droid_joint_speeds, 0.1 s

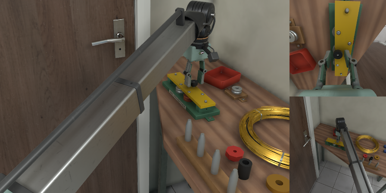R joints -36 104 269 275 0 -104 -57, 835 579 68, 0 0 -100, -100 -7 0, 39. Torso joints 415. Base. Camera 355 -196 519, 31 81 -50, 93 -36 0

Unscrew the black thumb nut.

[0.00, 0.00, 0.001, 0.000, 0.00, -0.01, 2.06, 0.59, 0.000, 0.000, 0.000, 0.00]
